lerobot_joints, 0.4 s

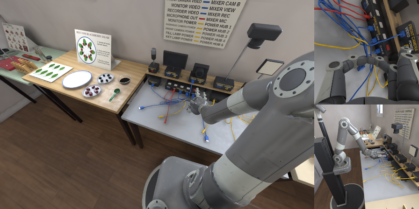R joints 21 16 20 144 142 36 -143, 583 70 65, 74 29 -61, 67 -42 61, 0, tips 0 -11 158, 30 102 174, 0 7 161, -30 107 171. Torso joints 659. Base. Head 16 52. Camera 13 178 701, 59 17 -79, 28 -96 0
{"j1.pos": 20.7, "j2.pos": 16.2, "j3.pos": 20.0, "j4.pos": 143.6, "j5.pos": 142.3, "j6.pos": 35.8, "j7.pos": -143.4, "grip.pos": 0, "thumb_x.pos": 0.0, "thumb_y.pos": -10.5, "thumb_z.pos": 158.2, "index_x.pos": 30.3, "index_y.pos": 101.9, "index_z.pos": 174.0, "middle_x.pos": 0.0, "middle_y.pos": 7.0, "middle_z.pos": 160.8, "ring_x.pos": -30.3, "ring_y.pos": 107.3, "ring_z.pos": 170.7, "t1.pos": 658.6, "forward.pos": 0.0, "left.pos": 0.0, "turn_left.pos": 0.0, "pan.pos": 16.1, "tilt.pos": 51.9}

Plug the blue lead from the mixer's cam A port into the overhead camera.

{"j1.pos": 17.0, "j2.pos": 10.9, "j3.pos": 18.7, "j4.pos": 146.1, "j5.pos": 152.2, "j6.pos": 27.3, "j7.pos": -141.9, "grip.pos": 0, "thumb_x.pos": 0.0, "thumb_y.pos": 10.5, "thumb_z.pos": 142.8, "index_x.pos": 30.3, "index_y.pos": 107.8, "index_z.pos": 169.8, "middle_x.pos": 0.0, "middle_y.pos": -26.2, "middle_z.pos": 132.7, "ring_x.pos": -30.3, "ring_y.pos": 108.4, "ring_z.pos": 170.3, "t1.pos": 658.6, "forward.pos": 0.0, "left.pos": 0.0, "turn_left.pos": 0.0, "pan.pos": 16.2, "tilt.pos": 51.9}
